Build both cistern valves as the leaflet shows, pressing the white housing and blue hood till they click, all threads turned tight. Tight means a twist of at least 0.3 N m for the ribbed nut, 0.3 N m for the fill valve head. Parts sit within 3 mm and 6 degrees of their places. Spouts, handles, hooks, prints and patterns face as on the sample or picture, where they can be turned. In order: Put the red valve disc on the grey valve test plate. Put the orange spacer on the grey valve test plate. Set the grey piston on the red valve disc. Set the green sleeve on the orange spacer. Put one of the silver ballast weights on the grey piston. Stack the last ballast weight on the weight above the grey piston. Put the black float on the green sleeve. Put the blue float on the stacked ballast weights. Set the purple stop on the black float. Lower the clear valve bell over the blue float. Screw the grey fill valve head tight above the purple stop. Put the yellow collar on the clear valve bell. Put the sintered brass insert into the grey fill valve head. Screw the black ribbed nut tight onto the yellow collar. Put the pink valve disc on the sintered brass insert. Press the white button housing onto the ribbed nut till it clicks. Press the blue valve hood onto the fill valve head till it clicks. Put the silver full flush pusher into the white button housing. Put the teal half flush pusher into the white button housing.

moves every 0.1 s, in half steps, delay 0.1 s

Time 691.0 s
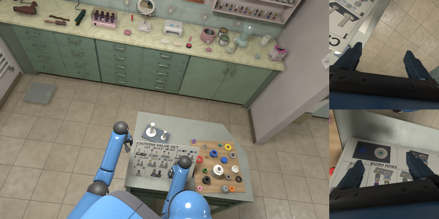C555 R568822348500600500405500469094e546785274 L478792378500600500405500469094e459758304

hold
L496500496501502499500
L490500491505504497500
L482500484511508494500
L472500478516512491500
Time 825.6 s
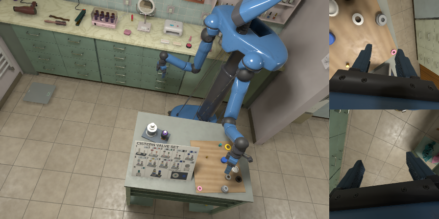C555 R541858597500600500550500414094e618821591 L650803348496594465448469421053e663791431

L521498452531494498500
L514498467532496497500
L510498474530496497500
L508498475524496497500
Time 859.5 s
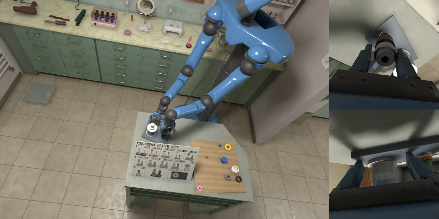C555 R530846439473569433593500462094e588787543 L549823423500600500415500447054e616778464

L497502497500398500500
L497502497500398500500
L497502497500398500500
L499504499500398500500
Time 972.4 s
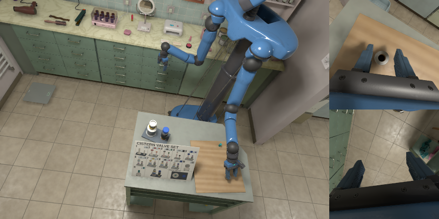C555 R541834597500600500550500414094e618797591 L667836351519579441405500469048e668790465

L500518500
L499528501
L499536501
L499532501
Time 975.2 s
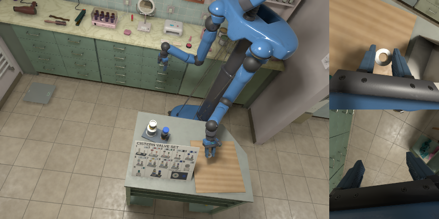C555 R541834597500600500550500414094e618797591 L619819386513579440402500478037e660794482

L410468556501506501500
L408468555
L407470554500504500500
L407470551501506499500
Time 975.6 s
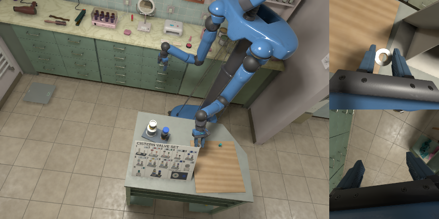C555 R541834597500600500550500414094e618797591 L599812398511579440402500482037e653793481

L405468549500506500500
L405468549500506500500
L406470548
L405468544501504501500
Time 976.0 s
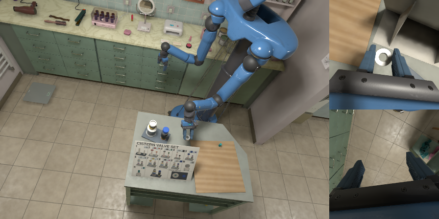C555 R541834597500600500550500414094e618797591 L581806408510579439401500485037e640789480

L403468542501506501500
L403468542500506500500
L402468541500506500500
L402468538500506500500
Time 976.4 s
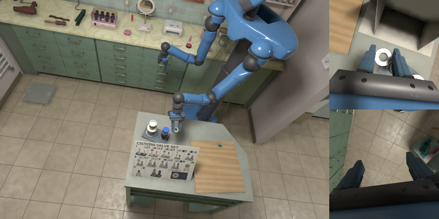C555 R541834596500600500550500414094e618797591 L556798418507579439401500489037e625781480

L402472538499506501500
L399476538500506503500
L402486538501506501500
L407502535
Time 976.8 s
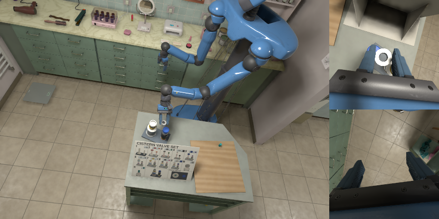C555 R541834597500600500550500414094e618797591 L534794427505579439400500493037e609768481

L428520527499504501500
L456532517
L481532507
L494520500
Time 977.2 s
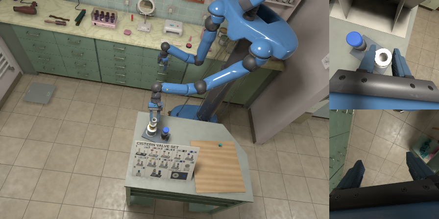C555 R541834597500600500550500414094e618797591 L525800430503578438400500494037e601760483

L500510500
hold
hold
hold
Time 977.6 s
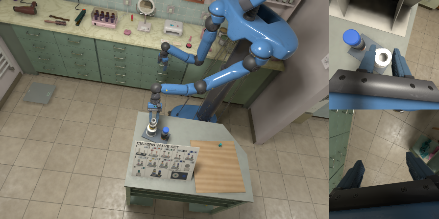C555 R541834597500600500550500414094e618797591 L525801430503579438400499494037e601760483

L501508499501500499500
L503516497
L501516499
L500514500
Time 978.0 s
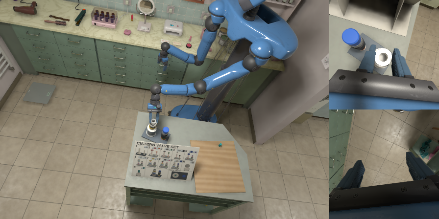C555 R541834596500600500550500414094e618797591 L525804430504579439400500494037e601760483

L500514500
L500514500
L500514500
L500510500500500500511
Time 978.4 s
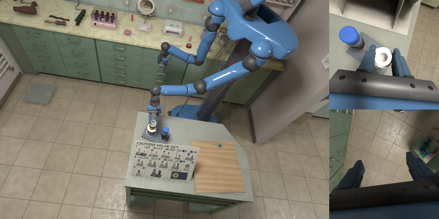C555 R541834597500600500550500414094e618797591 L525807430504579439400500494037e601760483

L500504500
hold
L501500501
hold
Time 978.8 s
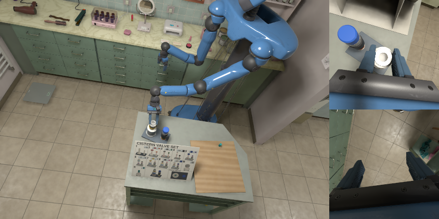C555 R541834597500600500550500414094e618797591 L525808430504579439400500494048e601760483

hold
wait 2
L500486500
L506474500500500500479
L529464504501496501500
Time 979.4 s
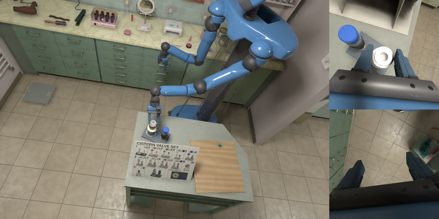C555 R541834597500600500550500414094e618797591 L525805430504579439400500494048e602761483

L559466509503490503500
L584484514502484504500
L603508514503480503500
L608522511503480503500
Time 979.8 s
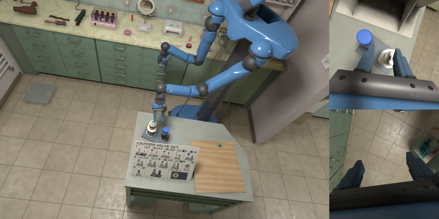C555 R541834597500600500550500414094e618797591 L539801432506580441401498486029e614774484

L608526508503480503500
L609528501502478504500
L609528495502478504500
L609528492500480503500
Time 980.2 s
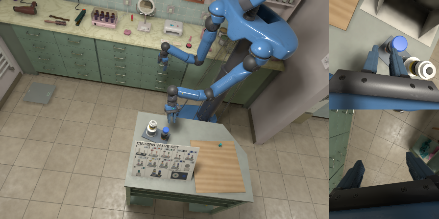C555 R541834597500600500550500414094e618797591 L563806433512582444404494471027e631786486

L608528489500480500500
L608528487500478500500
L605526484500478500500
L605528484501478499500
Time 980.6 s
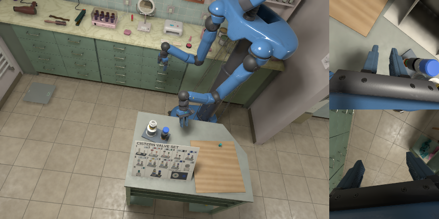C555 R541834597500600500550500414094e618797591 L590813430520582447411493455027e648793488

L605528481501478499500
L605526478500478497500
L605526478498478496500
L603526477498476496500
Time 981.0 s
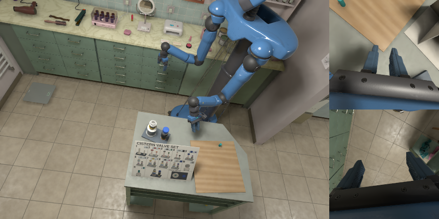C555 R541834597500600500550500414094e618797591 L613819426530582452420495441027e662796492

L603526477501476496500
L605526476502478494500
L603526474500478494500
L603526474500476494500
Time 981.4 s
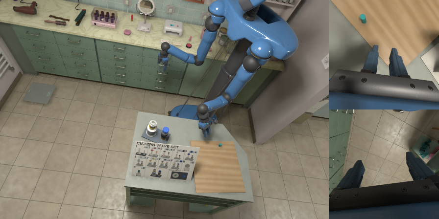C555 R541834597500600500550500414094e618797591 L634825421539582458430497429027e670797496

L602526476500478494500
L595528477500480494500
L585530479500482494500
L561528485498486496500
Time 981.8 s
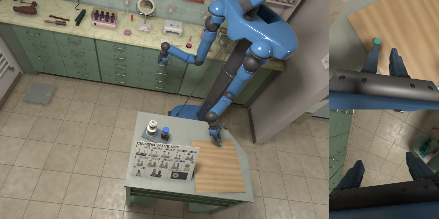C555 R541834597500600500550500414094e618797591 L658832415550580466444500417027e674797500

L538524491498492496500
L518516495
L505508497
L501504499
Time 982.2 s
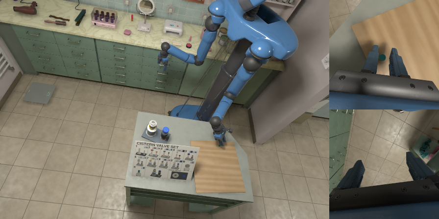C555 R541834597500600500550500414094e618797591 L663836414552579468447501415027e674797501

hold
hold
hold
L499512499499498501500
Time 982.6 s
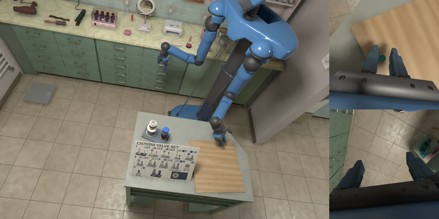C555 R541834597500600500550500414094e618797591 L663836414552579467447500415027e674797501

L497524500
L499526501
L499524501
L500514500
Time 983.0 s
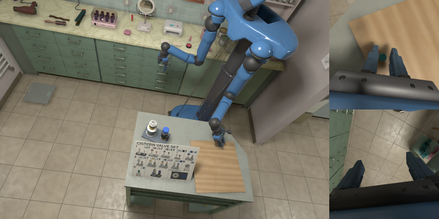C555 R541834597500600500550500414094e618797591 L663841414552579468448500415027e674797501

hold
L500500500
L500500500500500500473
hold
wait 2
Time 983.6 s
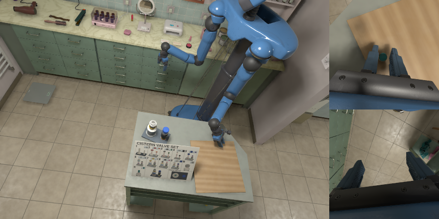C555 R541834597500600500550500414094e618797591 L663842414552579468447500415027e674797501

hold
hold
L500498500
L499486501
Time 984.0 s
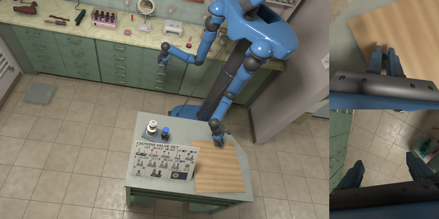C555 R541834597500600500550500414094e618797591 L663842414552579468447500415016e674797501

L493472502500502500500
L470456503501506501500
L445444505500512503500
L423448509500516503500
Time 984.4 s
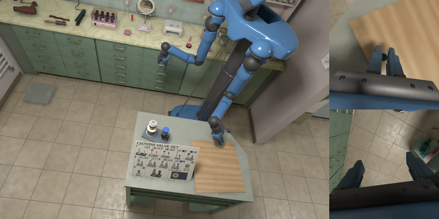C555 R541834597500600500550500414094e618797591 L654831415549580464442499419016e673797499

L406456510503518503500
L397462510502520504500
L397466510500522506500
L396466512500524506500
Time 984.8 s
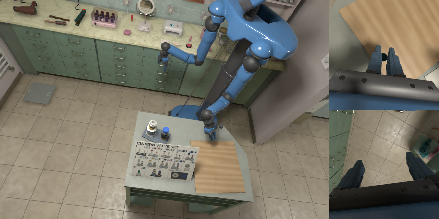C555 R541834596500600500550500414094e618797591 L631823417540581457430497429016e667796493

L394466510500524506500
L394466510502522504500
L394466510500522503500
L396468512500522503500
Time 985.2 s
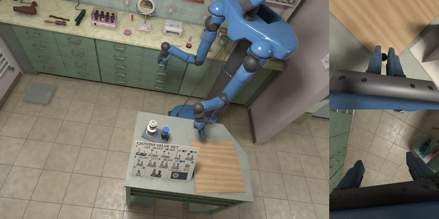C555 R541834597500600500550500414094e618797591 L608816420530582451419496442016e656795488

L396468512500522503500
L394466510500520503500
L396464512500520503500
L396464512500522500500
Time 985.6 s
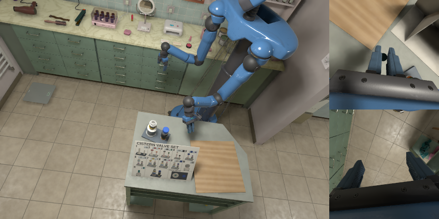C555 R541834597500600500550500414094e618797591 L588809422523582448412495454016e642790484

L396466512500522500500
L396466512499522499500
L396466512499520499500
L397466513499520499500
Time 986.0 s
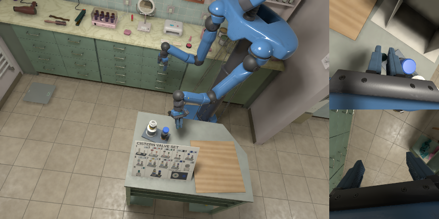C555 R541834597500600500550500414094e618797591 L564802424515582444405496468016e626782482

L397466513499520499500
L397466513497520497500
L396468512497520497500
L400478513497520497500
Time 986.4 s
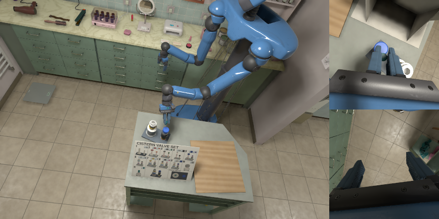C555 R541834597500600500550500414094e618797591 L541794427509580441401498483016e610770482

L410488511497518497500
L434504508497514500500
L459516504497510500500
L480518501
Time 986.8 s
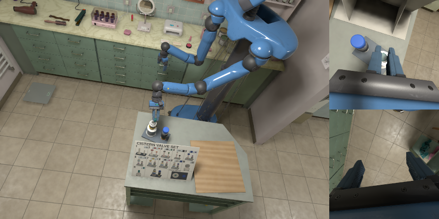C555 R541834597500600500550500414094e618797591 L525795429504578438400500494016e601760482

L494510500
hold
hold
hold
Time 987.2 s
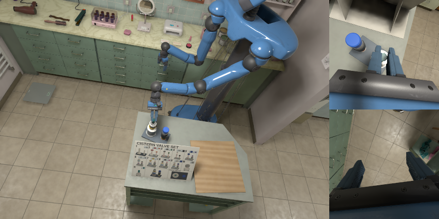C555 R541834597500600500550500414094e618797591 L525796429503578438400500494016e601759482

hold
hold
L501500499
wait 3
L501508501
L502514504503500500500
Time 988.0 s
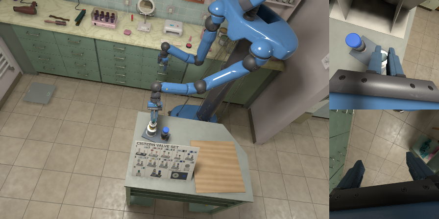C555 R541834597500600500550500414094e618797591 L525797429503578438400500494016e601760482

L502518504
L500518500500500500500
L500522500
L500524500
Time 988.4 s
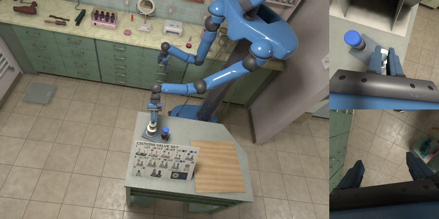C555 R541834597500600500550500414094e618797591 L525801429504579439400500494016e601760482

L501522501
L501516501500500500511
L500508500
L500502500
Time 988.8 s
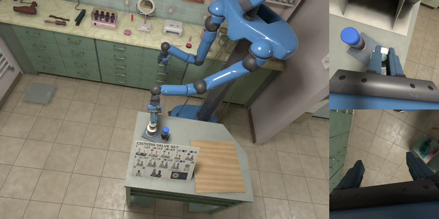C555 R541834597500600500550500414094e618797591 L525805430504579439400500494016e601760483

hold
hold
hold
hold
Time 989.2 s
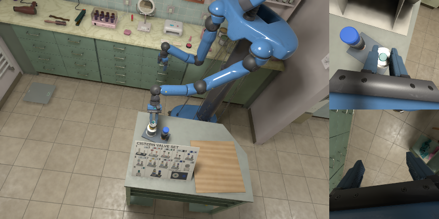C555 R541834597500600500550500414094e618797591 L525805430504579439400500494027e601760483

hold
L500488500
L501476501
L507458504
L522446509499500501540
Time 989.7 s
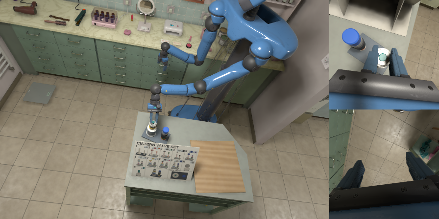C555 R541834596500600500550500414094e618797591 L526798430503579439400500494027e602761483

L546452520500500503540
L571466531500502503540
L584480535497502503540
L586490536497500503540
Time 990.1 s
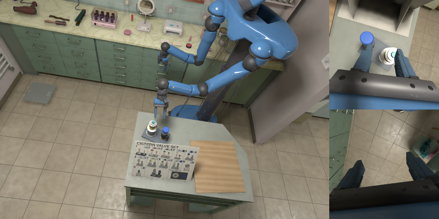C555 R541834597500600500550500414094e618797591 L542792437500578438400497496072e613773486

L579494535499500501530
L567496530
L551498521
L535500515497498500500
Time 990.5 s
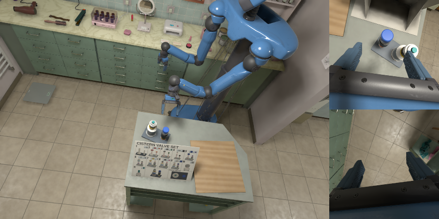C555 R541834597500600500550500414094e618797591 L554791442499578438400496496094e624782490

L522500509
L512498505500500500500
hold
hold
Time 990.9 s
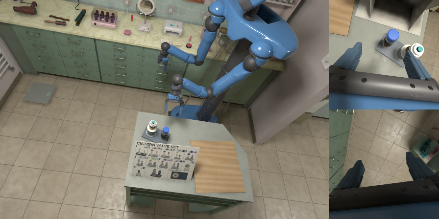C555 R541834597500600500550500414094e618797591 L557791444499578437400496496094e627784491

L500500500
hold
hold
hold
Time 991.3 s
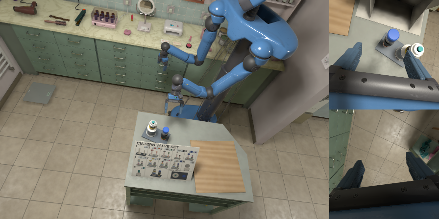C555 R541834597500600500550500414094e618797591 L557791444499578437400496496094e627784491

hold
hold
hold
hold
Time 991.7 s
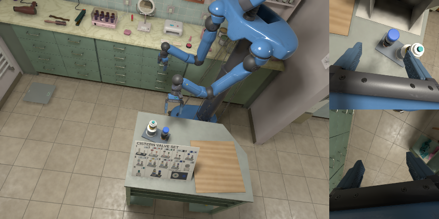C555 R541834597500600500550500414094e618797591 L557791444499578437400496496094e627784491

done
